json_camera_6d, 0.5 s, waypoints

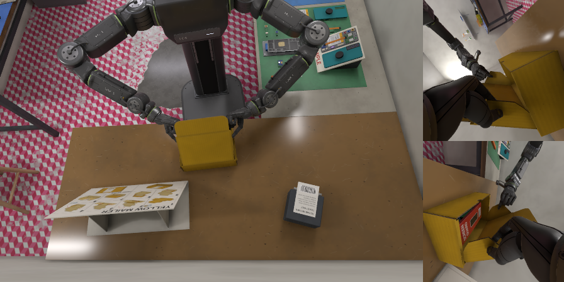R -132 -6 1049, 28 94 21, 96 -26 -12, 0, tips 11 34 102, 14 46 103, 5 37 53, -8 36 47, -18 35 42. L 71 -26 1047, -30 95 -9, 95 29 -7, 0, tips 13 -26 103, 15 -36 103, 5 -38 53, -8 -36 47, -18 -35 43. Base. Camera 1089, -11 -37 -92
{"right": {"position": [-0.132, -0.006, 1.049], "rotation": [0.058, -0.239, 0.969, 0.959, -0.256, -0.121], "gripper": 0.000, "thumb": [0.011, 0.034, 0.102], "index": [0.014, 0.046, 0.103], "middle": [0.005, 0.037, 0.053], "ring": [-0.008, 0.036, 0.047], "little": [-0.018, 0.035, 0.042]}, "left": {"position": [0.071, -0.026, 1.047], "rotation": [0.039, 0.108, 0.993, 0.954, 0.293, -0.069], "gripper": 0.000, "thumb": [0.013, -0.026, 0.103], "index": [0.015, -0.036, 0.103], "middle": [0.005, -0.038, 0.053], "ring": [-0.008, -0.036, 0.047], "little": [-0.018, -0.035, 0.043]}, "base": [0.000, 0.000, 0.000]}

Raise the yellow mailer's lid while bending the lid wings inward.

{"right": {"position": [-0.168, -0.044, 1.034], "rotation": [0.163, -0.344, 0.925, 0.964, -0.143, -0.224], "gripper": 0.010, "thumb": [0.013, 0.021, 0.103], "index": [0.014, 0.059, 0.104], "middle": [0.005, 0.035, 0.056], "ring": [-0.008, 0.036, 0.047], "little": [-0.018, 0.035, 0.043]}, "left": {"position": [0.076, -0.026, 1.052], "rotation": [0.078, 0.135, 0.988, 0.941, 0.316, -0.118], "gripper": 0.000, "thumb": [0.016, -0.052, 0.093], "index": [0.021, -0.010, 0.084], "middle": [0.005, -0.038, 0.053], "ring": [-0.009, -0.036, 0.047], "little": [-0.018, -0.035, 0.043]}, "base": [0.000, 0.000, 0.000]}
